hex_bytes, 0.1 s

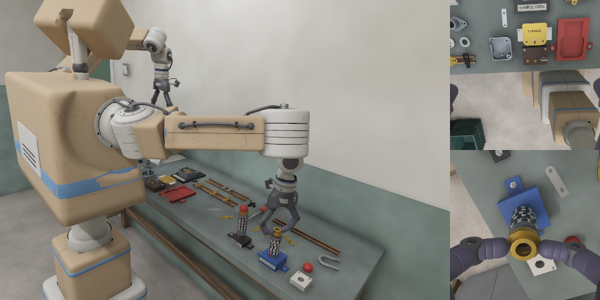R 187 468 670, 0 100 0, 93 0 36, 25, tips 0 -22 129, 0 19 130. L -255 241 1154, 0 100 0, 72 0 -70, 126, tips 0 75 146, 0 -74 147. Base. Camera 569, 2 32 95, 100 -7 0

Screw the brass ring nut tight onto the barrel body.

800800800804800849EC3800800800800800800800800800800800800000800800800800800800800800800
